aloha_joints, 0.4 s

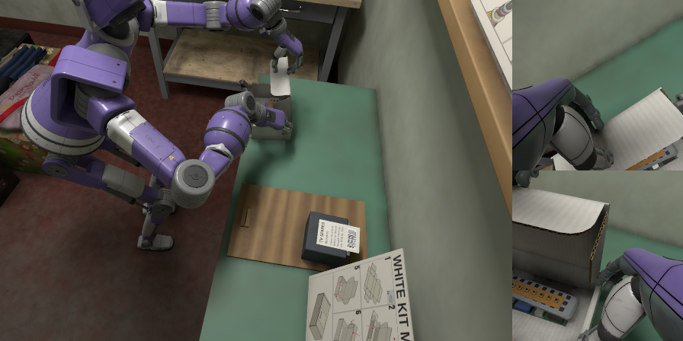R joints 98 46 -79 117 40 -63 92, 538 -54 843, 3 43 -90, 99 -12 -2, 71, tips 15 4 125, 21 91 126, 4 90 125, -13 92 122. L joints 104 23 -50 95 49 -104 46, 585 65 974, -13 0 -99, -99 9 13, 29, tips 15 -18 124, 21 -61 121, 4 -64 121, -13 -76 121. Torso joints 341. Base. Camera 374 -833 1674, 9 58 -81, 99 -9 5
[1.819, 0.395, -0.872, 1.655, 0.847, -1.807, 0.807, 0.31, 0.015, -0.018, 0.124, 0.021, -0.061, 0.121, 0.004, -0.064, 0.121, -0.013, -0.076, 0.121, 1.717, 0.801, -1.372, 2.041, 0.694, -1.106, 1.605, 0.74, 0.015, 0.004, 0.125, 0.021, 0.091, 0.126, 0.004, 0.090, 0.125, -0.013, 0.092, 0.122, 0.341, 0.000, 0.000, 0.000]

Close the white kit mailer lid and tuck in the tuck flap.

[1.661, 0.518, -0.931, 1.945, 0.701, -1.717, 0.945, 0.50, 0.015, -0.018, 0.124, 0.021, -0.086, 0.127, 0.004, -0.077, 0.126, -0.013, -0.076, 0.121, 1.702, 0.794, -1.381, 2.041, 0.661, -1.108, 1.622, 0.71, 0.015, 0.006, 0.124, 0.021, 0.090, 0.126, 0.004, 0.090, 0.125, -0.013, 0.091, 0.122, 0.341, 0.000, 0.000, 0.000]
